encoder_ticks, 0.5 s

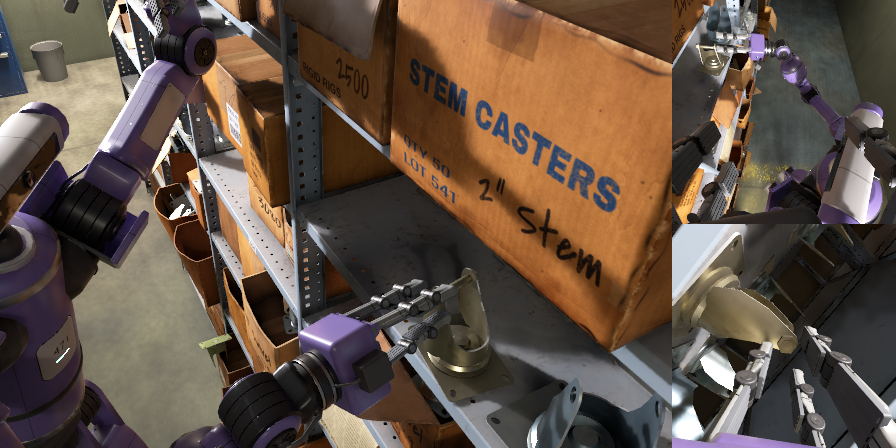R joints 69 33 -8 97 72 -52 53, 673 27 116, 56 83 1, -40 26 88, 28. L joints 157 91 -51 89 -42 108 -129, 195 191 379, 51 -60 -61, -52 -78 34, 128. Torso joints 537. Camera 723 -506 643, -24 76 -60, 95 30 0
2832,2423,1957,3148,2869,1455,2653,28,3835,3078,1462,3066,1567,3272,578,128,537

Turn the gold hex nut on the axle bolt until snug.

2856,2503,1871,3165,2908,1532,1962,28,3835,3077,1462,3066,1567,3272,578,128,537
